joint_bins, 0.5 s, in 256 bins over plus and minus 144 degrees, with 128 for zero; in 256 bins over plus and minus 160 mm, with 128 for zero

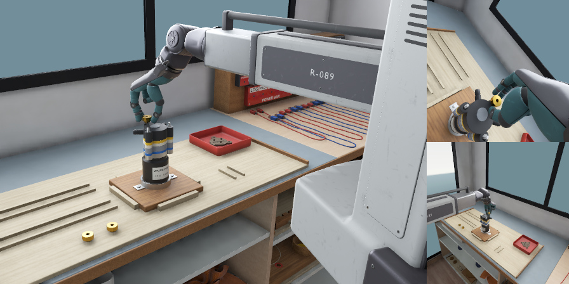R joints -26 89 114 11 -55 -21, 656 337 199, 0 -3 -100, 74 67 -2, 26, tips 14 27 121, 24 68 123, 6 68 123, -8 29 69, -17 30 60. Torso joints 710. Base. Camera -399 533 572, 87 -31 -38, -32 -95 3

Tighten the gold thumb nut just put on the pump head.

132 128 212 146 98 72 76 128 127 128 128 128 128 128 129 128 128 129 132 128 128 132 128 128 128 128
